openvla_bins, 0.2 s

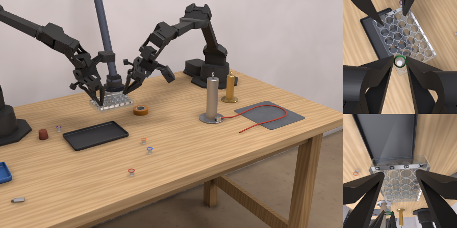R -242 -46 1340, 29 77 57, -54 -37 76, 48. L -148 -77 1348, -52 78 35, -4 -43 90, 18. Camera 1432, -1 -91 -41

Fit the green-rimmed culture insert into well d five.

128 128 128 128 128 128 182 124 133 132 127 125 138 66
